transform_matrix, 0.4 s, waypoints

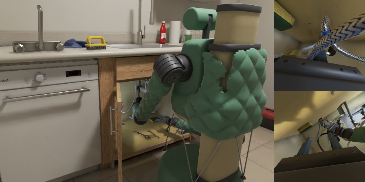R 666 -193 97, 96 8 -26, 1 94 33, 58. L 949 -158 65, 47 -54 -69, 68 72 -10, 0. Base. Camera -734 932 906, 82 -50 -28, -52 -85 1
right matrix: -0.272 0.010 0.962 0.666 0.321 0.944 0.081 -0.193 -0.907 0.331 -0.260 0.097; gripper: 0.058
left matrix: -0.557 0.681 0.475 0.949 0.422 0.725 -0.544 -0.158 -0.715 -0.103 -0.692 0.065; gripper: 0.000
base: 0.000 0.000 0.000

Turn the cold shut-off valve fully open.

right matrix: -0.282 0.009 0.959 0.666 0.318 0.944 0.085 -0.192 -0.905 0.329 -0.269 0.096
left matrix: -0.563 0.659 0.498 0.974 0.397 0.745 -0.537 -0.184 -0.725 -0.105 -0.681 0.065
base: 0.000 0.000 -0.002
